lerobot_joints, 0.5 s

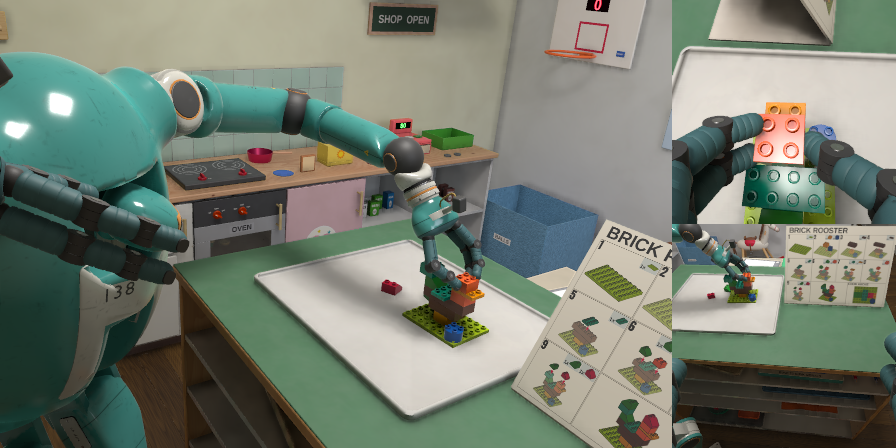R joints 31 61 49 128 -64 94 -94, 338 -285 412, 48 75 -46, 85 -53 2, 126, tips 0 -75 146, 12 74 147, -12 74 147. L joints 39 81 -28 107 -108 48 -90, 552 351 115, 58 -24 -78, -54 -83 -15, 24, tips 0 19 144, 12 -21 146, -12 -23 146. Torso joints 454. Base. Camera 614 -641 591, -27 89 -38, 95 31 6
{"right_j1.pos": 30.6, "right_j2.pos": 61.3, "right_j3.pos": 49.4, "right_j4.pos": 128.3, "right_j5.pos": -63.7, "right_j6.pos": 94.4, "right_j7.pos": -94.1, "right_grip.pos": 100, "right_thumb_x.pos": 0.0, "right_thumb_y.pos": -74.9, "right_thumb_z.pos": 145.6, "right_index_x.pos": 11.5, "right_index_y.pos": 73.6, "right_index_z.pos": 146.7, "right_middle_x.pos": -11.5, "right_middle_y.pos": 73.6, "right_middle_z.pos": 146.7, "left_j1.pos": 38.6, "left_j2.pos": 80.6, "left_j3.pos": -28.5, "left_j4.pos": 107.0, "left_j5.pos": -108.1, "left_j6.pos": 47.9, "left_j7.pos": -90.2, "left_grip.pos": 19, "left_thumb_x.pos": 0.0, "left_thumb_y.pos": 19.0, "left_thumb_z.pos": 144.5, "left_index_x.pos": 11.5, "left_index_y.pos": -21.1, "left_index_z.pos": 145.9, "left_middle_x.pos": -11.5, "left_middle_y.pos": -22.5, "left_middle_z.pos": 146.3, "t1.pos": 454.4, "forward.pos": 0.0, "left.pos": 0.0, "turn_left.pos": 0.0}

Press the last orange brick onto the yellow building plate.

{"right_j1.pos": 30.7, "right_j2.pos": 61.5, "right_j3.pos": 49.5, "right_j4.pos": 128.3, "right_j5.pos": -63.5, "right_j6.pos": 94.4, "right_j7.pos": -94.0, "right_grip.pos": 100, "right_thumb_x.pos": 0.0, "right_thumb_y.pos": -74.9, "right_thumb_z.pos": 145.6, "right_index_x.pos": 11.5, "right_index_y.pos": 73.6, "right_index_z.pos": 146.8, "right_middle_x.pos": -11.5, "right_middle_y.pos": 73.6, "right_middle_z.pos": 146.8, "left_j1.pos": 39.0, "left_j2.pos": 80.8, "left_j3.pos": -28.5, "left_j4.pos": 106.9, "left_j5.pos": -107.0, "left_j6.pos": 48.7, "left_j7.pos": -90.4, "left_grip.pos": 7, "left_thumb_x.pos": 0.0, "left_thumb_y.pos": -7.2, "left_thumb_z.pos": 131.4, "left_index_x.pos": 11.5, "left_index_y.pos": 1.2, "left_index_z.pos": 137.2, "left_middle_x.pos": -11.5, "left_middle_y.pos": 1.7, "left_middle_z.pos": 136.6, "t1.pos": 453.9, "forward.pos": 0.0, "left.pos": 0.0, "turn_left.pos": 0.0}
